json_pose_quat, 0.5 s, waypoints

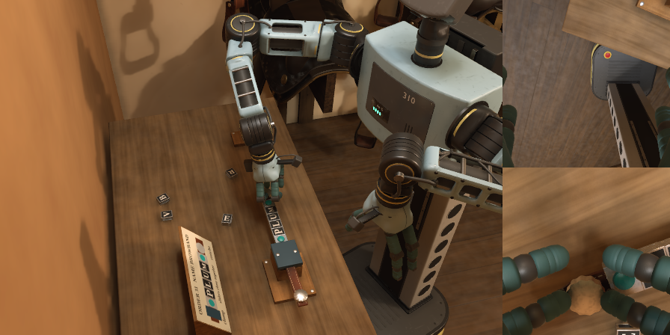R 386 -108 66, -16 14 -98, 65 76 0, 20, tips 19 -18 109, 19 18 109, -19 18 109, -19 -19 109. L 400 261 269, 0 0 -100, 0 -100 0, 112, tips 19 66 131, 19 -66 131, -19 -66 131, -19 66 131. Base. Camera 924 654 1071, -38 -61 -70, -84 54 -1
{"right": {"position": [0.386, -0.108, 0.066], "rotation": [0.100, -0.347, -0.932, -0.036], "gripper": 0.020, "thumb": [0.019, -0.018, 0.109], "index": [0.019, 0.018, 0.109], "middle": [-0.019, 0.018, 0.109], "ring": [-0.019, -0.019, 0.109]}, "left": {"position": [0.400, 0.261, 0.269], "rotation": [0.001, 1.000, 0.000, -0.001], "gripper": 0.112, "thumb": [0.019, 0.066, 0.131], "index": [0.019, -0.066, 0.131], "middle": [-0.019, -0.066, 0.131], "ring": [-0.019, 0.066, 0.131]}, "base": [0.000, 0.000, 0.000]}

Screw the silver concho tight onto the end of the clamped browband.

{"right": {"position": [0.409, -0.102, 0.066], "rotation": [0.063, -0.793, -0.600, -0.085], "gripper": 0.014, "thumb": [0.019, -0.015, 0.109], "index": [0.019, 0.015, 0.110], "middle": [-0.019, 0.015, 0.108], "ring": [-0.019, -0.014, 0.109]}, "left": {"rotation": [0.000, 1.000, 0.000, -0.001]}}
